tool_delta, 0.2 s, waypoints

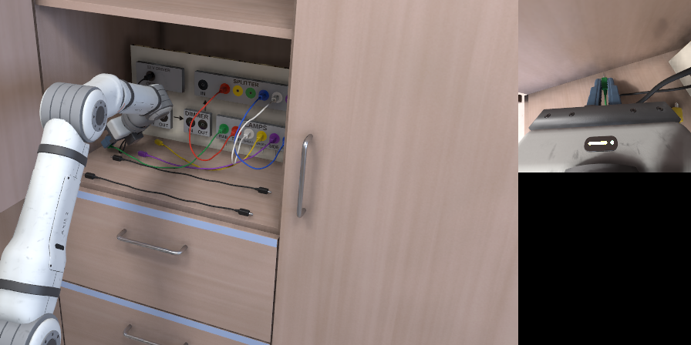R -362 623 1454, -61 66 43, 57 0 82, 11. Base. Camera 655, 2 43 90, 100 -5 0

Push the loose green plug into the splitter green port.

R527481468492504507489 B500500500
